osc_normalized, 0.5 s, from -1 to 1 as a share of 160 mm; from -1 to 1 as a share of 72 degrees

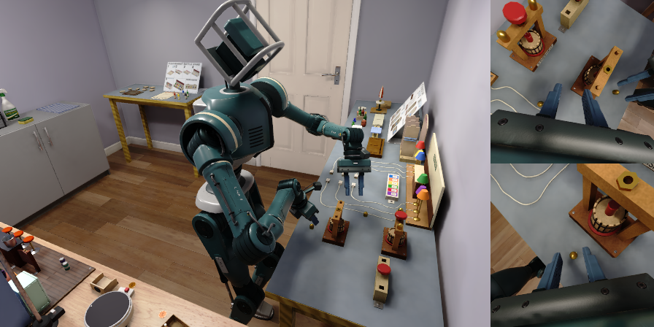R 311 6 50, 28 44 -85, 85 -53 0, 36. L 440 102 138, 19 -50 -85, -93 -36 0, 36. Base. Camera 508 -875 777, -41 78 -48, 90 43 -6

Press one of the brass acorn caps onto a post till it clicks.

[0.004, 0.003, -0.007, 0.000, 0.000, 0.000, 0.35, 0.167, 0.282, -0.278, 0.002, 0.003, 0.257, 0.35, 0.000, 0.000, 0.000]
